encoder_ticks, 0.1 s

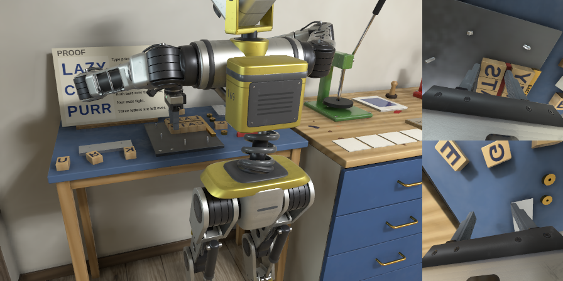R joints 100 41 -111 96 -83 75 -122, 469 -190 77, 0 0 -100, 8 100 0, 74. L joints 66 43 -77 120 73 -96 -16, 358 140 44, 0 0 -100, 100 0 0, 53. Torso joints 427. Base. Camera -779 378 490, 87 -29 -41, -32 -95 1
3188,2510,790,3140,1099,2906,656,74,2798,2537,1174,3415,2881,960,1869,53,427,0,0,2048

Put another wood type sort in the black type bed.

3187,2510,790,3140,1099,2906,655,74,2808,2536,1183,3423,2895,948,1876,53,427,0,0,2048
